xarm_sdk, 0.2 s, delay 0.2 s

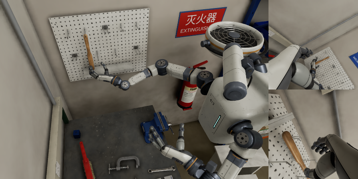R 628 -502 433, 26 -82 51, 96 19 -19, 55, tips 15 12 124, 21 82 125, 4 82 125, -12 82 121, -28 84 109. L 397 101 559, -11 -98 17, -99 12 3, 96, tips 15 12 123, 21 -106 124, 4 -106 125, -13 -107 122, -28 -104 102. Camera 609 445 1168, -16 -68 -72, -97 23 0
right.set_servo_cartesian([628.3, -502.3, 433.1, -21.0, 57.2, -96.8])
right.set_gripper_position(489)
right.move_thumb(14.9, 11.9, 124.0)
right.move_index(21.4, 82.2, 125.4)
right.move_middle(3.7, 82.2, 125.1)
right.move_ring(-12.2, 82.3, 121.4)
right.move_little(-27.7, 84.1, 108.9)
left.set_servo_cartesian([397.3, 101.4, 559.3, 9.4, -79.8, 73.9])
left.set_gripper_position(850)
left.move_thumb(15.0, 12.0, 123.1)
left.move_index(21.1, -105.6, 124.2)
left.move_middle(4.0, -106.2, 125.3)
left.move_ring(-12.6, -106.9, 121.5)
left.move_little(-28.2, -104.4, 102.2)

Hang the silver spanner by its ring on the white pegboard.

right.set_servo_cartesian([626.3, -491.0, 430.3, -20.8, 57.1, -96.8])
right.move_thumb(15.0, 11.4, 124.2)
right.move_index(21.1, 82.5, 125.1)
right.move_middle(4.1, 82.7, 124.9)
right.move_ring(-12.2, 82.0, 121.7)
right.move_little(-27.7, 84.5, 108.9)
left.set_servo_cartesian([397.3, 101.4, 559.3, 9.4, -79.9, 73.9])
